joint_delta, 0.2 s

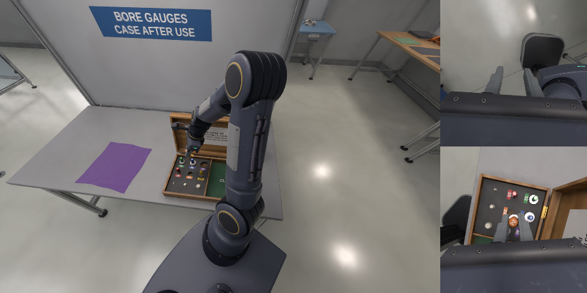R joints 2 15 -25 117 20 36 -92, 410 -297 204, 27 31 -91, 75 -66 0, 15. L joints 0 -21 -14 116 -25 80 -10, 240 363 353, 0 0 -100, -1 -100 0, 36. Torso joints 582. Base. Head -51 51. Camera 19 -59 790, 39 -48 -78, -78 -63 0

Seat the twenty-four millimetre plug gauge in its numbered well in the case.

R549567541538596399419485 L500500501499500501500500 B500500500
